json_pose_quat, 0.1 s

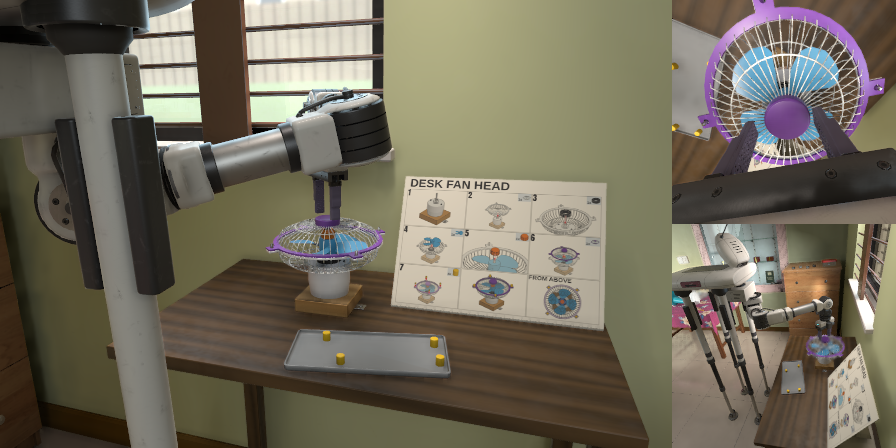R 732 -156 980, -1 0 -100, 71 70 0, 65. Base. Camera -284 -505 1234, 92 30 -26, 30 -95 -2
{"arm": {"position": [0.732, -0.156, 0.980], "rotation": [0.003, -0.386, -0.923, -0.001], "gripper": 0.065}, "base": [0.000, 0.000, 0.000]}

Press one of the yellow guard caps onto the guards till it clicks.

{"arm": {"position": [0.690, -0.175, 0.994], "rotation": [0.003, -0.349, -0.937, -0.001]}}
